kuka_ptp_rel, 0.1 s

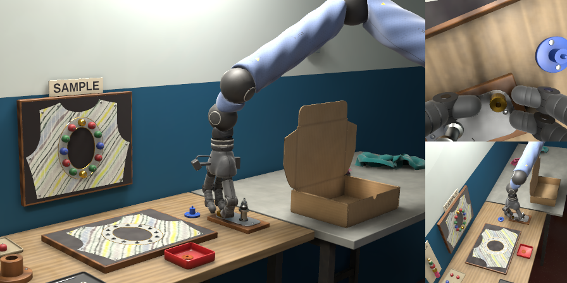R joints 121 7 -131 94 -52 28 -145, 795 41 21, 0 0 -100, 78 -63 0, 32, tips 0 -28 158, 15 26 160, -15 26 160. Torso joints 496. Camera 10 1419 526, 50 -84 -19, -86 -51 2

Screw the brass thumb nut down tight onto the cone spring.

GRIP(31.7)
